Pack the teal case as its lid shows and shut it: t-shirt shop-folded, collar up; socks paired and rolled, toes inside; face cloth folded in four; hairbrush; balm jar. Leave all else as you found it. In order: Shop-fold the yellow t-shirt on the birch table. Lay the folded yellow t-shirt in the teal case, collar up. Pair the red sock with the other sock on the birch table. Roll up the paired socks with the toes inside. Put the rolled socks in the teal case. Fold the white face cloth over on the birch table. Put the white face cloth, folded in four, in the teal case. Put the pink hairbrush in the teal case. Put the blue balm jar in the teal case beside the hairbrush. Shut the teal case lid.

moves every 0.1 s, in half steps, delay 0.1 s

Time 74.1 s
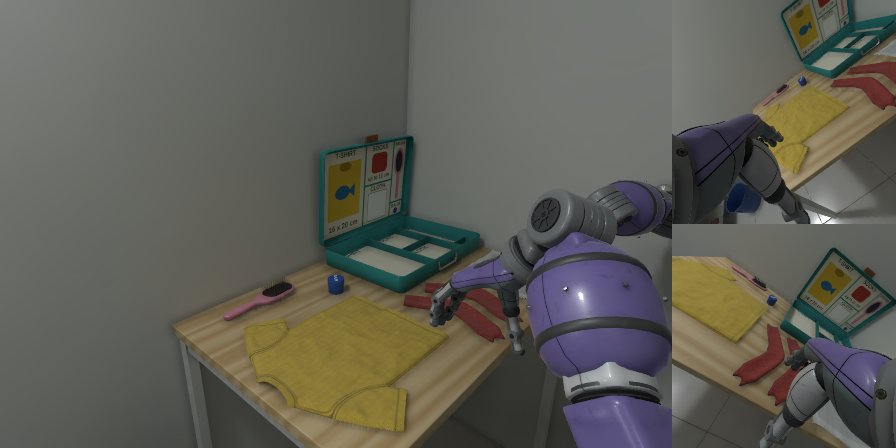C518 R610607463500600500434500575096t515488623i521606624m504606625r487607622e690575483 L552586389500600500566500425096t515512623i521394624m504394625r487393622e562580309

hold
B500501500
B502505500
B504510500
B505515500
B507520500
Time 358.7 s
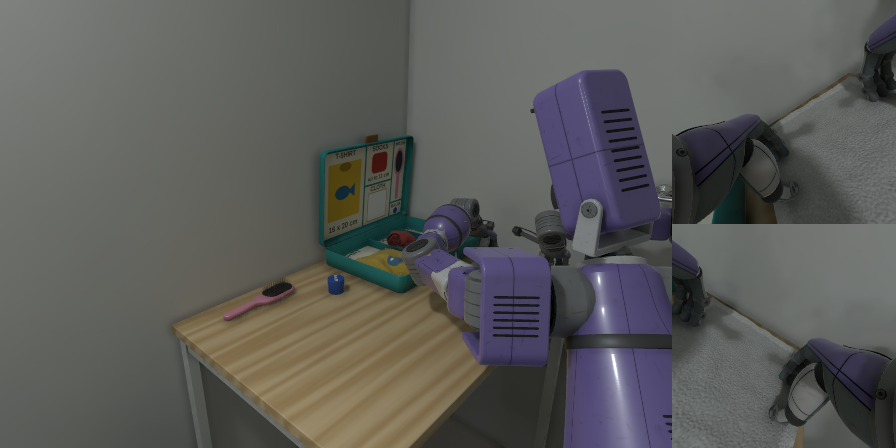C518 R650636528497600507573497568038t515520625i521574625m504573625r488574621e699578474 L619637561507600497427504432038t515480624i521426625m504427625r487426622e553603489

R500506500t501516497i500493499m500496499 Lt501485497i500508498m500504499r500505500
Rr500498500 Lm500505499
Rt500509498i500495499m500496499r500498500 Lt501491498i500505499m500505499r500503500
Rt500506499i500496500m500496500r500497500 Lt500495499i500504500m500504500r500503500
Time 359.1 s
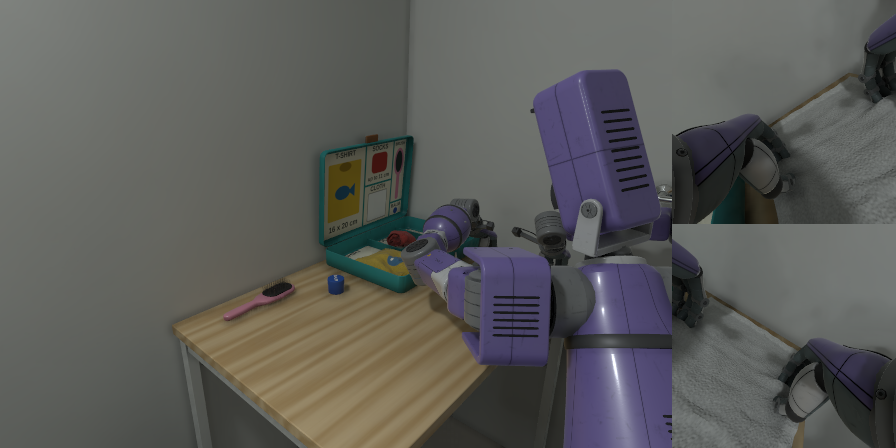C518 R650637528497600507573497568018t516535622i521567624m504570624r488568621e699579474 L619637561507600497427504432018t516466622i521435624m504431624r487433622e553603489

Ri500496500r500497500 Lt500496499i500504500m500503500r500503500
Rt500503499i500496499m500497500r500497500 Lt500496499m500503500r500503500
R500502500501500498500t500504499i500495499m500497500r500497500 Lt500496499i500504499m500503500r500503500
Rm500497500r500497500 Lm500503500
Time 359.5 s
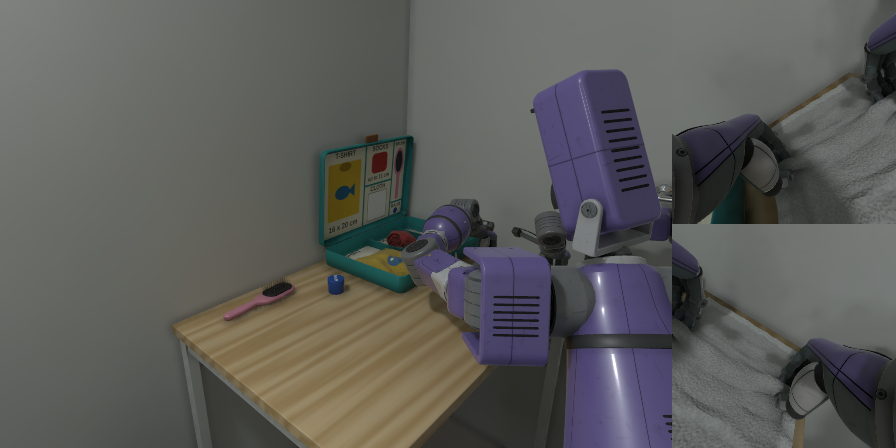C518 R650637528498600507573497568012t516538621i521564624m504566624r488565621e699579474 L619637561507600497427504432012t516463621i521437624m504434624r487436622e553603489

L500502500501500498500t500496499m500503500r500502500
Rt500505499i500495499m500498500r500498500 Lt500495499i500504499
R498504499501500498500m500498500
Rt500506499 L498504499501500498500i500505499m500503499r500501500
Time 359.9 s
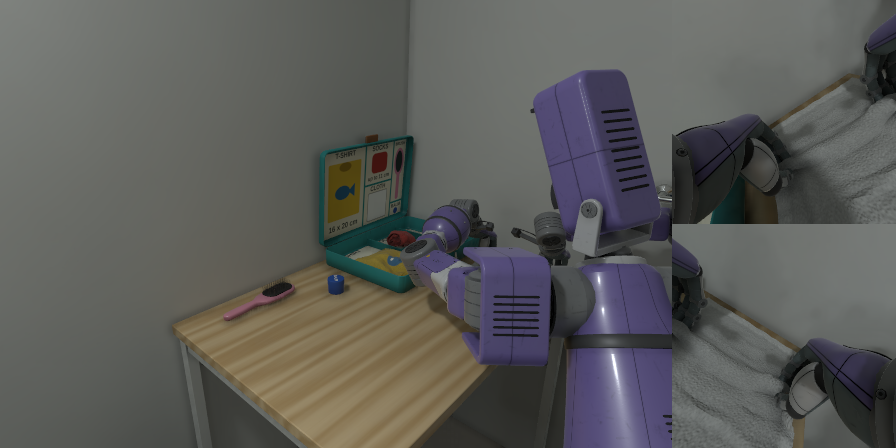C518 R650637528498600508573496568010t516538622i521563624m504564624r488562621e699578474 L619637561508600498427505432011t516463622i521438624m504436624r487439622e553603489

Ri499494499m500498500r500499500 Lr500502500
R501502498503500499500m500498500r500498500 L499502502501500498500t500495499
R501504498t501506498i499493498m500497500
Rt501507498i500492498r500498500 L500504500501500498500t500494499i499505499
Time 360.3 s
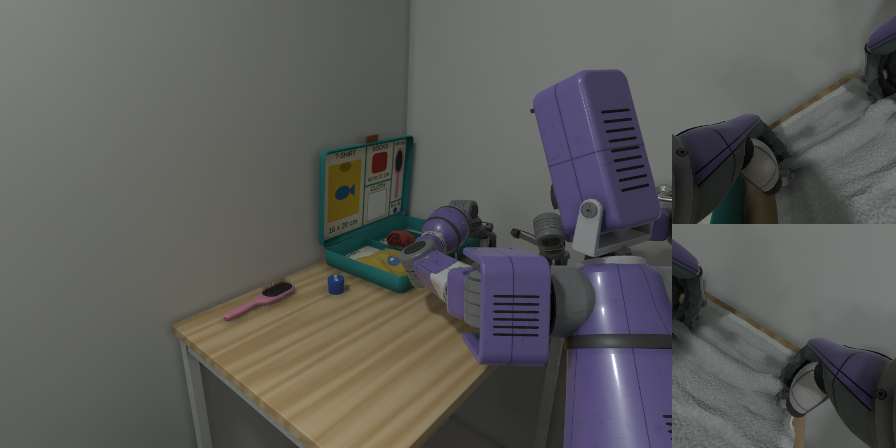C518 R650637528500599510573493568009t515539622i521563625m504562624r488560621e699579474 L618637561509600499427506432010t516463622i521438624m504437624r488441622e552604489

Li499506499m500503500
R500504500 Lt500493498r500501500
Rt501508498m500498500r500499500 Li500507498m500504500
Ri499492498 Lr500502500
Rt501508497m500498499 Lt501492498i500507498
